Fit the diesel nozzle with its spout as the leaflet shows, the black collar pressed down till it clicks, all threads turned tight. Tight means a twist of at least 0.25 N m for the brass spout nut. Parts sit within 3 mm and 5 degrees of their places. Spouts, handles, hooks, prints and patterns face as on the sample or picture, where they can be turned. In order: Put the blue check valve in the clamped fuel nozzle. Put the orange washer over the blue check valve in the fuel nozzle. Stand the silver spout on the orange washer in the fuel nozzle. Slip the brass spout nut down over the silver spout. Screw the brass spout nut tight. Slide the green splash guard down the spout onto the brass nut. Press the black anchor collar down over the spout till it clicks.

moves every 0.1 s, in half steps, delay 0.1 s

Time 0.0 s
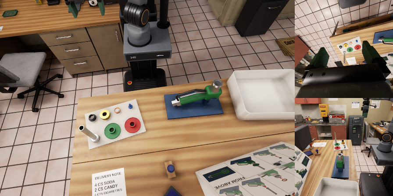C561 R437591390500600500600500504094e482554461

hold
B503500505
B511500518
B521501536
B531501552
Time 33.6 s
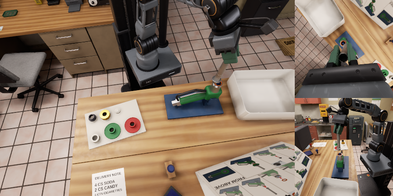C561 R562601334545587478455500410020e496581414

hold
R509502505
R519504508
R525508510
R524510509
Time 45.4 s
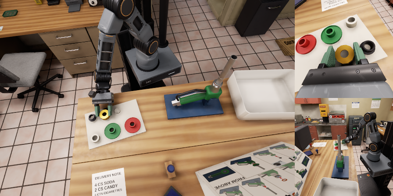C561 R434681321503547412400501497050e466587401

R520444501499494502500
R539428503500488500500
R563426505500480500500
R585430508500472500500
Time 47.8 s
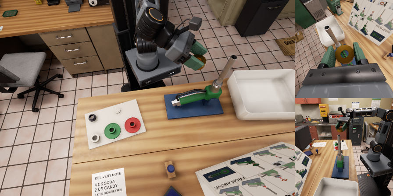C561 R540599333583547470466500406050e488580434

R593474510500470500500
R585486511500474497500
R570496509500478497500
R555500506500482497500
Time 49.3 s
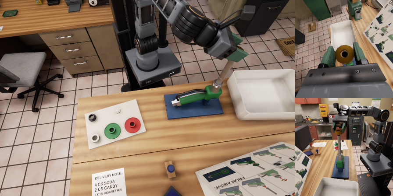C561 R566595337588547494493500400050e491580419

R509524502
R507524501
R504524501500498500500
R502520501
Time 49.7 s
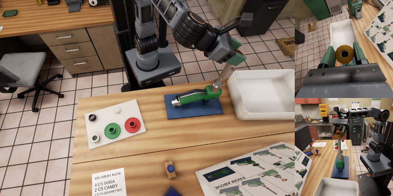C561 R568600337588547494493500400050e491580419

R500522500500490500500
R500524503500478500500
R502530501500470500500
R499532502500466500500
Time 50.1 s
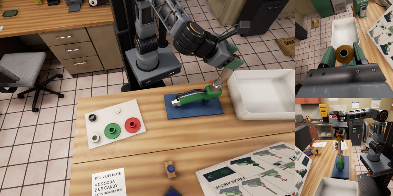C561 R568605337588547504504500400050e492580416

R497534503500464500500
R499534502500464500500
R500532503500464500500
R497532503500464500500
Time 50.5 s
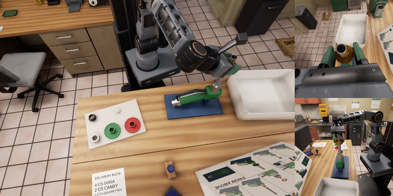C561 R568613338584547527530500405050e496582406

R497534503500464500500
R497536503500464500500
R499536502500464500500
R499536502500464500500
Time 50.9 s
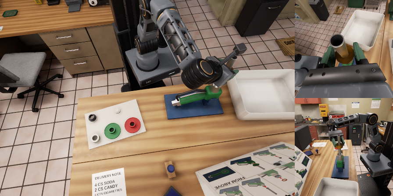C561 R567620339574547548555500416050e500586395

R499536502500464500500
R497534503502464501500
R496534502502464501500
R497534500500466500500
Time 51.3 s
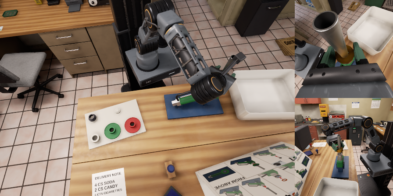C561 R567628339558547567575501434050e505592385

R499532502500474500500
R499526502500482500500
R499520502
R500516500
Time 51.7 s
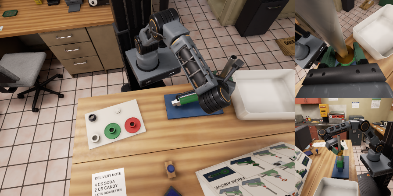C561 R567634340545547576586500449050e509598379

hold
R500504497
hold
hold
R503500497500520500500
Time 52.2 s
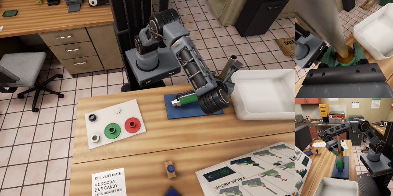C561 R566636340545547576586500449050e510598379

R504500495500542500500
R505500494500564500500
R506500492500582500500
R506500492500590500500
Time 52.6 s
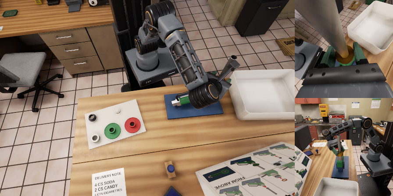C561 R567636340564547561568501427050e504592386

R506500492499592502500
R505500491499592502500
R505500491500592500500
R503500490500592500500
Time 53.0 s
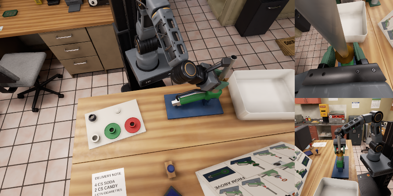C561 R568636338588547506507500400050e495582409

R502500491500590500500
R500500490500590500500
R499502492503590500500
R498502490503590500500
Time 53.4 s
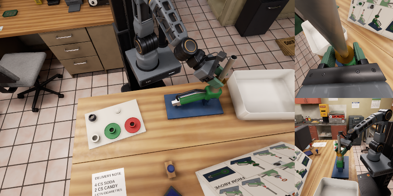C561 R567636336572548449442500419050e487580427

R496502492501590498500
R496502492503590497500
R494502492503592497500
R494502492503592497500
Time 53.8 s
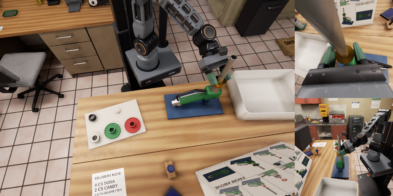C561 R565636335524548415404499473050e489580424

R494502495501592498500
R493502496500592497500
R494502498500590497500
R494502498500590497500
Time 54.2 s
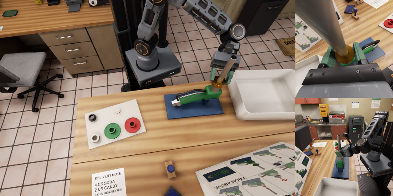C561 R564636336464548420409499541050e510584413

R494502501498588499500
R497502500498572499500
R498502499498552499500
R500502497498528499500
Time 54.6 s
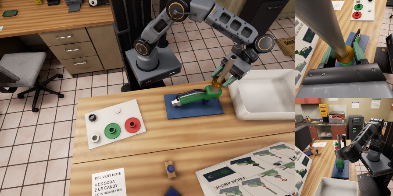C561 R562636337424547456450500586050e528594401

hold
hold
R501504496498500499510
hold
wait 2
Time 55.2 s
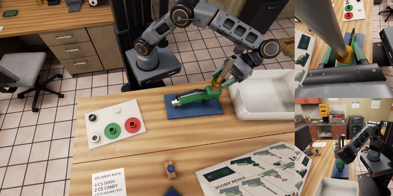C561 R562636337419547466461500592050e531598398

hold
hold
R501498498500494500500
R503498497500476500500
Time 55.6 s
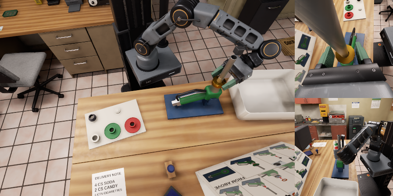C561 R562636337419547466461500592060e531598398

R503498497500454500500
R504498495498424499500
R505498494498402499500
R505498497500392500500
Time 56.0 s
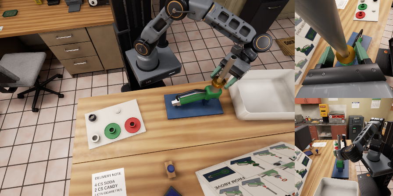C561 R563636336435547441433500574060e523590405

R510498498500392500500
R511498499498392499500
R510498503498394499500
R509500505500402500500
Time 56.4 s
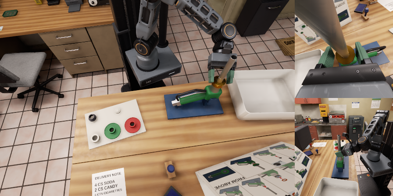C561 R565636335497547412400500503060e498580419

R509500505499406502500
R509498505499408502500
R506498505500410500500
R506498505500410500500
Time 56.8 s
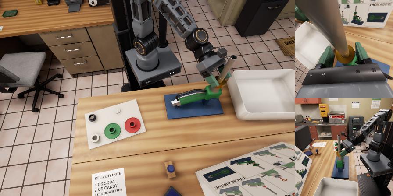C561 R567636336555548432423499437060e486580428

R505498507500404500500
R504498508500400500500
R502498507500398500500
R499498507501394498500
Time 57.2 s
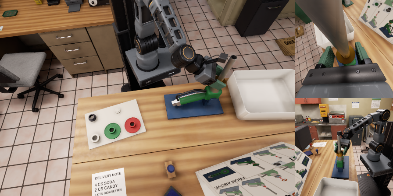C561 R568636338586548484482500402060e492580418

R496500507501390498500
R493500505500392500500
R496500502500410500500
R497500503502434501484
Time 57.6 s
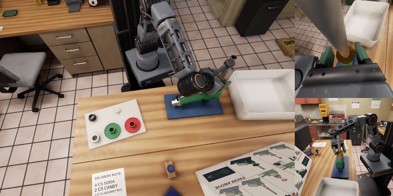C561 R567636340572548550558500418060e502588391

R500500503500464500500
hold
R500500500501498498500
hold
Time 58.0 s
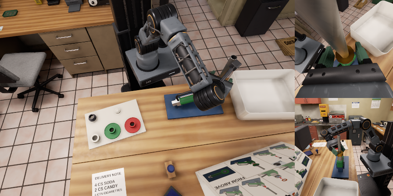C561 R567636340553548570580500440059e507595382

hold
R500502500500504500500
R501502498500518500493
R503502497500536500500
